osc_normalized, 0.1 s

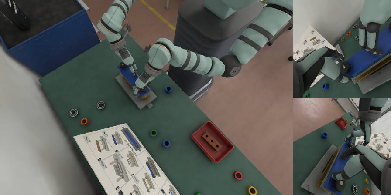R 540 -21 956, 0 -4 -100, 12 99 -4, 51, tips 13 9 104, 20 72 105, 6 72 105. L 561 102 955, 0 0 -100, -100 -10 0, 53, tips 12 -7 105, 20 -72 105, 6 -72 105. Base. Camera 695 349 1560, -19 -31 -93, -79 61 -5

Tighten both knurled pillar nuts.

[0.027, -0.062, -0.003, 0.000, 0.000, 0.000, -0.29, 0.000, 0.000, 0.000, 0.000, 0.000, 0.000, 0.000, 0.000, 0.000, 0.000, 0.000, 0.000, 0.000, 0.000, 0.000, -0.31, 0.000, 0.000, 0.000, 0.000, 0.000, 0.000, 0.000, 0.000, 0.000, 0.000, 0.000, 0.000]
